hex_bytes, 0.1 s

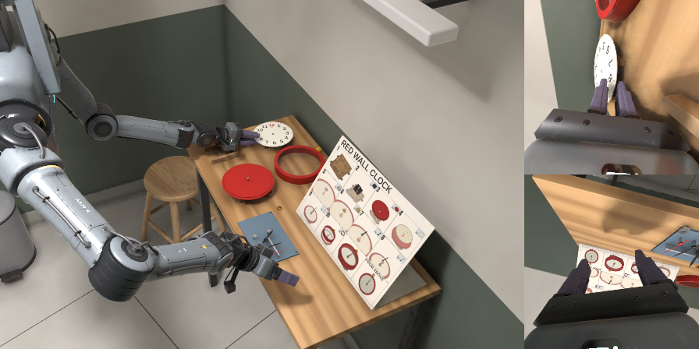R 52 1171 886, 68 71 19, -57 35 74, 80. L -33 1250 1563, 84 37 39, -34 93 -16, 18. Base. Camera 1279, 0 68 74, 100 0 0

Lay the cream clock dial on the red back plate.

8008008008008008002557FE807811800800800CE8800800800
